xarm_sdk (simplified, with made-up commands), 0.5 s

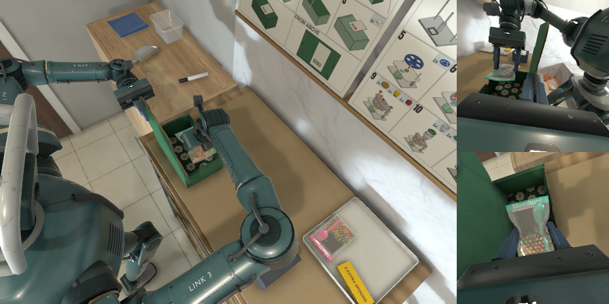R 440 106 125, -1 44 -90, 99 -9 -6, 58. L 364 240 178, -9 -99 -8, -100 9 -4, 2. Base. Camera 215 -308 815, 35 40 -85, 78 -63 2
right.set_servo_cartesian([440.3, 105.9, 124.9, -176.4, -26.0, 83.0])
right.set_gripper_position(446)
left.set_servo_cartesian([364.1, 239.9, 177.8, -153.0, -84.9, -122.0])
left.set_gripper_position(19)
base.move(0.0, 0.0, 0.0)

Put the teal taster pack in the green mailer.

right.set_servo_cartesian([426.5, 144.0, 62.1, -176.6, -26.1, 83.2])
right.set_gripper_position(440)
left.set_servo_cartesian([363.9, 240.2, 178.0, -151.0, -84.9, -123.8])
left.set_gripper_position(0)
base.move(0.0, -0.1, 0.0)
